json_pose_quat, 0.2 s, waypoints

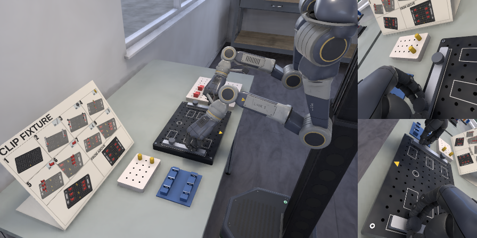R 387 -65 37, -1 0 -100, 24 97 0, 18, tips 14 29 124, 24 62 125, 7 63 125, -10 43 56, -22 42 51. L 388 236 36, -1 -1 -100, -68 -73 1, 18, tips 16 -29 124, 23 -63 125, 6 -62 125, -10 -42 56, -22 -42 51. Base. Camera 196 962 709, 28 -76 -59, -94 -35 1
{"right": {"position": [0.387, -0.065, 0.037], "rotation": [0.005, -0.121, -0.993, 0.001], "gripper": 0.018, "thumb": [0.014, 0.029, 0.124], "index": [0.024, 0.062, 0.125], "middle": [0.007, 0.063, 0.125], "ring": [-0.010, 0.043, 0.056], "little": [-0.022, 0.042, 0.051]}, "left": {"position": [0.388, 0.236, 0.036], "rotation": [0.006, 0.931, -0.365, -0.003], "gripper": 0.018, "thumb": [0.016, -0.029, 0.124], "index": [0.023, -0.063, 0.125], "middle": [0.006, -0.062, 0.125], "ring": [-0.010, -0.042, 0.056], "little": [-0.022, -0.042, 0.051]}, "base": [0.000, 0.000, 0.000]}

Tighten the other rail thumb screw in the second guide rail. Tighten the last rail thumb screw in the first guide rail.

{"right": {"position": [0.387, -0.065, 0.036], "rotation": [0.003, -0.308, -0.951, 0.004], "gripper": 0.004, "thumb": [0.017, 0.044, 0.120], "index": [0.023, 0.054, 0.122], "middle": [0.006, 0.056, 0.122], "ring": [-0.010, 0.044, 0.056], "little": [-0.021, 0.041, 0.051]}, "left": {"position": [0.389, 0.236, 0.035], "rotation": [0.003, 0.842, -0.539, -0.001], "gripper": 0.003, "thumb": [0.015, -0.043, 0.120], "index": [0.023, -0.056, 0.123], "middle": [0.006, -0.058, 0.123], "ring": [-0.010, -0.043, 0.056], "little": [-0.021, -0.042, 0.051]}}
